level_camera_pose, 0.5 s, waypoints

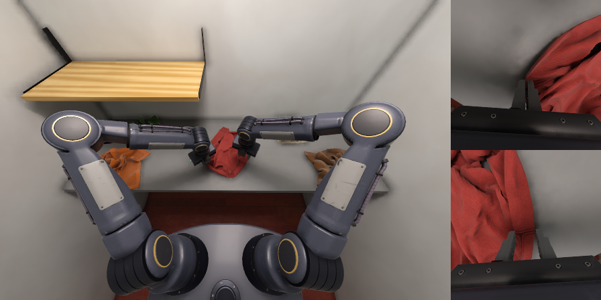R 93 596 429, 4 98 17, 88 5 -47, 34. L -103 614 406, -5 97 22, 82 -9 57, 2. Base. Head 0 52. Camera 1468, 0 79 61, 100 0 0
R523649357504598517588505453034 L474654352495597522582491557002 B500500500 E500500

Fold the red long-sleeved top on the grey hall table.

R519657357502598519588507453034 L474654351496598522582491556000 E501500
